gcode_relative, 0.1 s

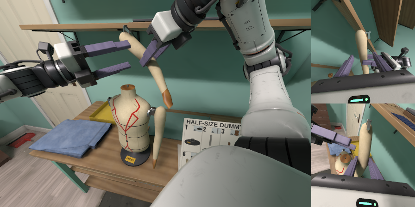R 417 -335 522, 77 -10 -63, 1 -98 18, 41. L 464 -275 536, -23 -96 13, -51 24 82, 75. Base. Head -47 33. Camera 131 -65 595, 57 -61 -55, -73 -68 0

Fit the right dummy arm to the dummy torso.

T1 G91 G1 X0.0 Y0.0 Z0.0 A0.0 B0.0 C0.0 S31.0
T2 G91 G1 X-2.3 Y-8.8 Z1.1
